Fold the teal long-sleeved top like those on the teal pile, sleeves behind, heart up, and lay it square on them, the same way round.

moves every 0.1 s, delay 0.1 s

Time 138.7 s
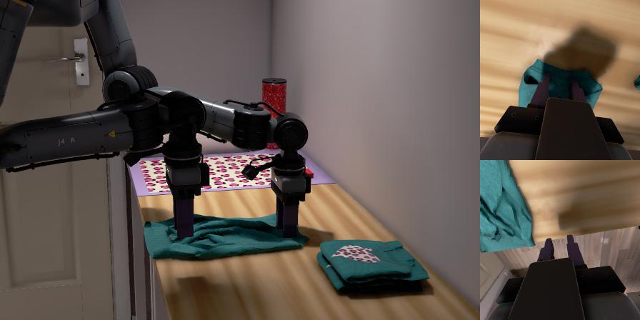C517 R473632561500600500521500402029e394582517 L524654615500600499520500402040e441582642

L499476501500500500493
L499469500
L497470500
R500500503 L487479503
R501501506 L475488506
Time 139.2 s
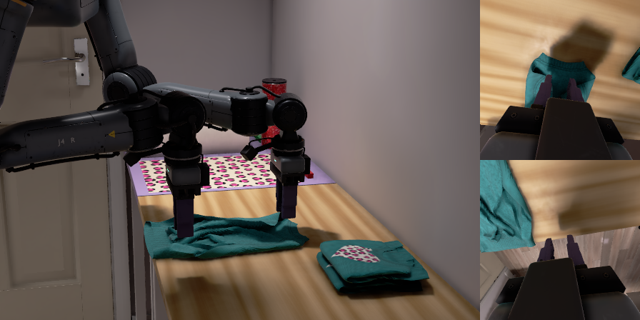C517 R474632561500600500521500402029e394582517 L524642615500600499520499402033e440583646

R501502508 L469493508
R502501508 L469493507
R502501507 L470493507
R502501507 L470493507
R502501507 L470493507e482502522
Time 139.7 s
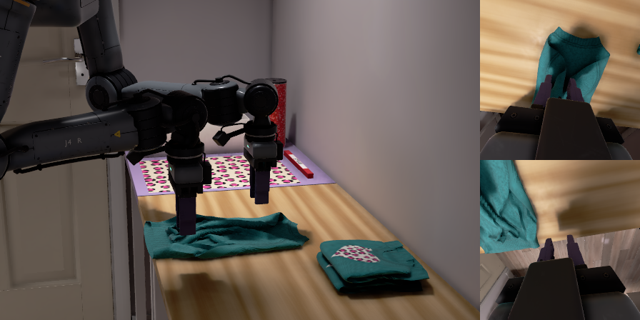C517 R474632565500600500521500402029e397583517 L508636619500600499520499402033e428587656

R502501507 L470493507500500500497e483500523
R502501508 L471492507e480499521
R501501508 L470493507
R501501508 L470497508
R501501508 L471501509
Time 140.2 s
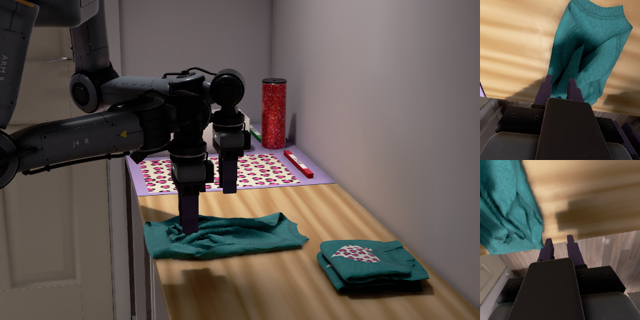C517 R475633569500600500521500402029e401584518 L492632623500600499520499402030e417587668

R501502509 L471503509
R501502509 L470504509
R501502509 L470503509
R501501509 L471503509
R501501509 L471503509
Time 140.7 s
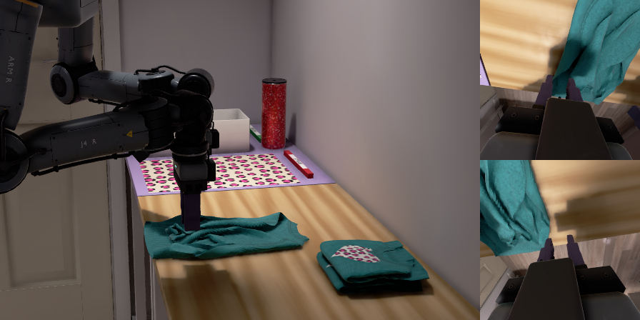C517 R476634574500600500521500402029e404585519 L475633628500600499520499402030e403583678

R501501508 L473503509
L483502506
R500500501
hold
hold
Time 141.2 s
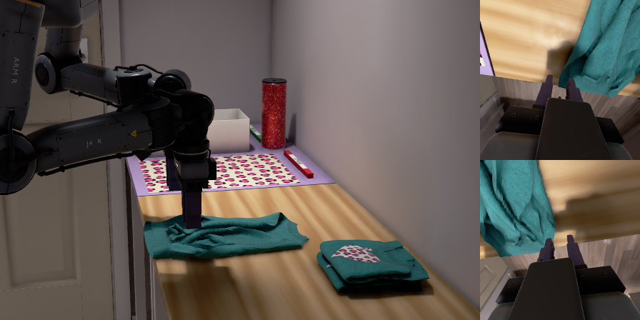C517 R476634577500600500521500402029e406585520 L464634632500600499520499402030e394580684

R503501486500500500503 L497509496
R506501472 L493518491
R507500465 L491521488
R507500467 L492520490
R508500468 L494520491
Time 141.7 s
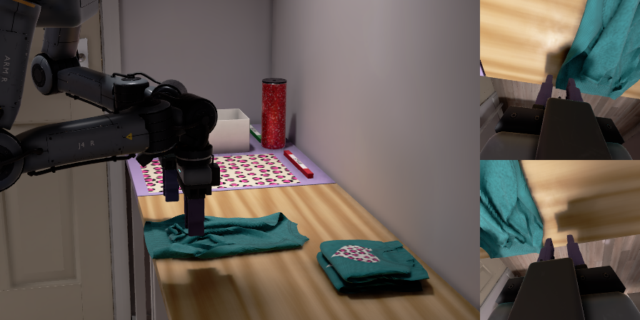C517 R478634567500600500521500402029e401584520 L462641629500600499520500402030e392580681

R507500469 L493520491
R504500480 L495518494
L499515499
L501514501
L500513500
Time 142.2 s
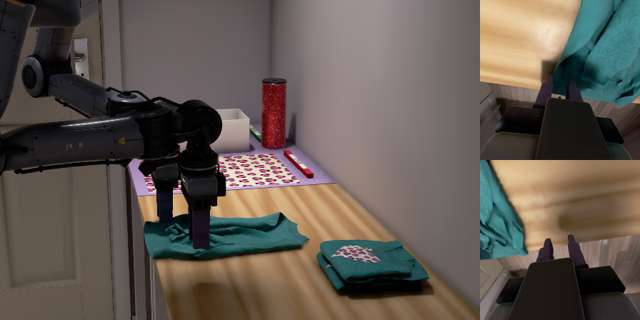C517 R481634555500600500521500402032e396583523 L459651625500600500520500402030e388581674

L499508499
L500502500500500500497
hold
hold
hold
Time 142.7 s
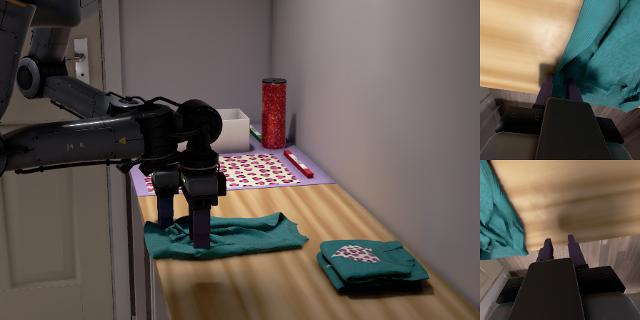C517 R481634555500600500521500402032e396583522 L460654625500600499520499402027e386581671

hold
hold
L499503501501500501495
hold
L499502501
hold
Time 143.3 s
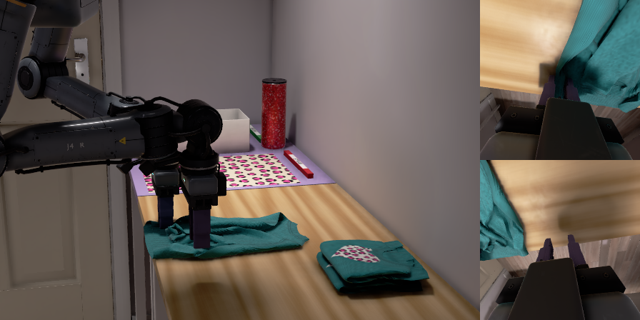C517 R481634555500600500521500402032e396583522 L460654625500600499520499402022e387581671

L499503501500500500495
hold
L499502501501500500500
hold
L499503501501500500496
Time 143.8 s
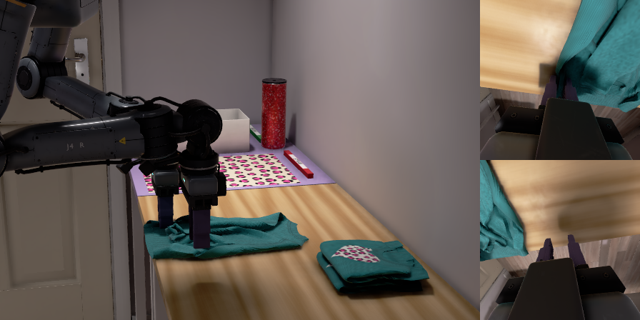C517 R481634555500600500521500402032e396583522 L460654625500600499520499402017e387581671

hold
R500500500
L499503501500500501500
L499503501500500501496
hold
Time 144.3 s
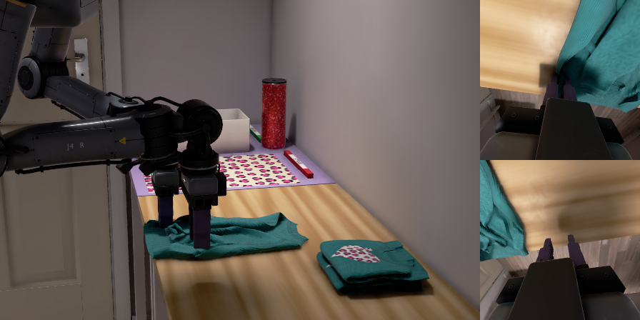C517 R481634555500600500521500402032e396583522 L460654625500600499520499402013e387581671

L499503501
hold
L499503501501500500497
hold
L499503501501500501503
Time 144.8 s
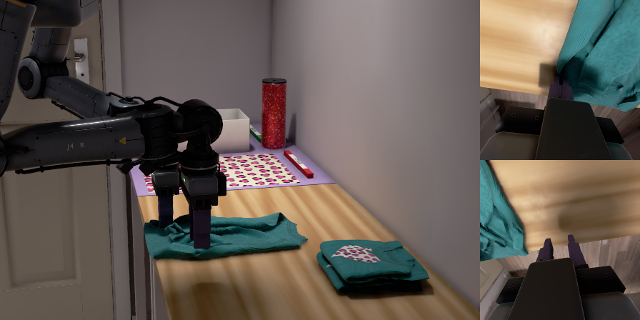C517 R481634555500600500521500402032e396583522 L460654624500600499520499402005e387581671

hold
L499503501500500500495
L499503500
hold
hold
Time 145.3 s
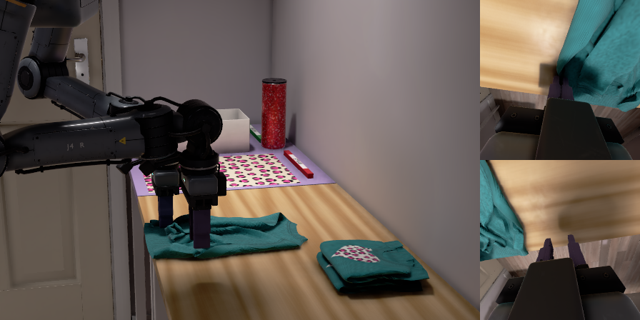C517 R481634555500600500521500402032e396583522 L460654624500600499520499402006e387581671

hold
hold
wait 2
L499499500502500501500
L499495499503500501500
L501492499503500501500
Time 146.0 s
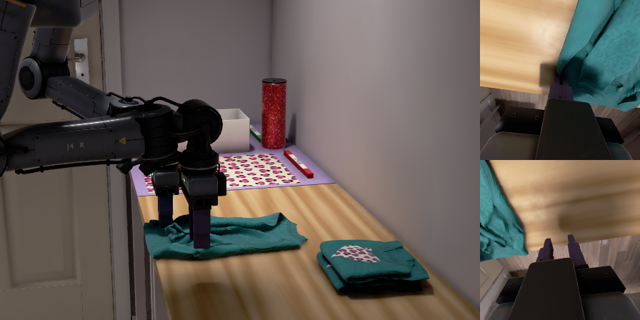C517 R481634555500600500521500402032e396583522 L460653624500600500520500402004e389581672

L501491499503500501500
L500491499503500501500
L500491498503500501500
L501492495504500501500
L501494494507500502500
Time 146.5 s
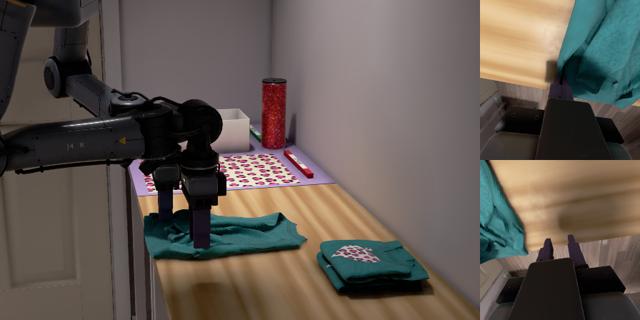C517 R481634555500600500521500402032e396583522 L460649623499600506520506402004e401582682

L502495494508500502500
L502495493507500502500
L501495493507500502500
L501495493507500502500e531501494
L502497493507500502500e526501491
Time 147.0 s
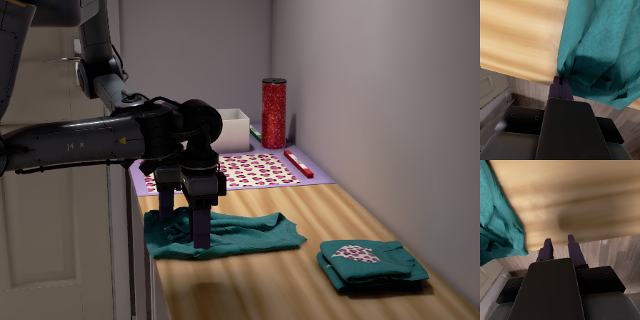C517 R481634555500600500521500402032e396583522 L461646620496598520520520404004e419583684

L502500492507500502500
L501502492506500502500
L501502493506500501500
L501501493506500501500
L502501492506500501500
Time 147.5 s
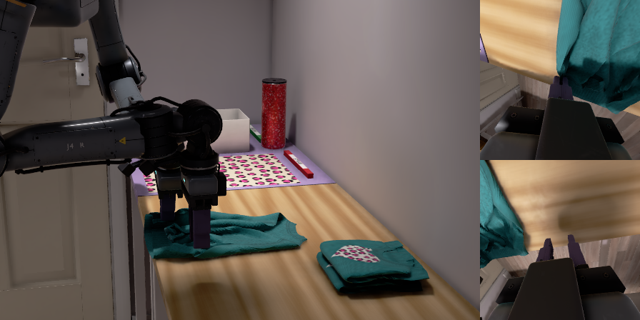C517 R481634555500600500521500402032e396583522 L461646616493595532519532407004e430583678

L502502492506500502500
L502501493506500502500
L501500496
hold
hold
